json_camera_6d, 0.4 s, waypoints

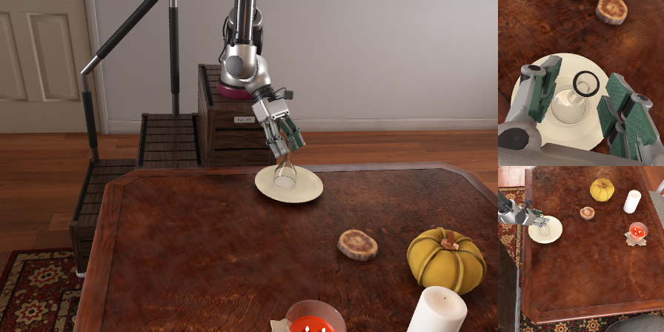R 110 -55 1189, 43 90 -5, -73 31 -61, 55. Camera 695, 7 -85 -52
{"arm": {"position": [0.110, -0.055, 1.189], "rotation": [0.535, -0.301, -0.790, -0.728, 0.311, -0.611], "gripper": 0.055}}

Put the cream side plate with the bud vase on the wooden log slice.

{"arm": {"position": [0.094, -0.077, 1.193], "rotation": [0.435, -0.271, -0.859, -0.773, 0.377, -0.510], "gripper": 0.052}}
